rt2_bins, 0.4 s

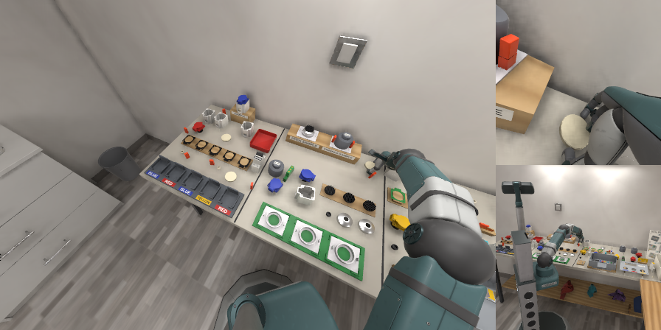R 614 526 2, -8 14 -99, 87 50 0, 36, tips 15 12 111, 15 82 113, 6 43 74. Base. Head 76 55. Camera -44 242 634, 14 56 -82, 97 -24 0

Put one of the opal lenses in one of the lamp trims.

0 128 128 128 128 127 128 176 129 130 127 128 127 127 128 128 127 128 128 128 128 128
